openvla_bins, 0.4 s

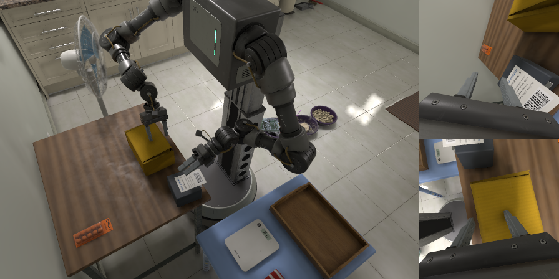R -232 -17 1210, 11 89 45, -84 33 -43, 65. L -99 120 1045, -79 61 2, 28 34 90, 50. Base. Camera 1827, 4 -64 -77

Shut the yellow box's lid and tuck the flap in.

128 132 133 127 128 128 150 129 131 125 116 138 124 116 128 128 128
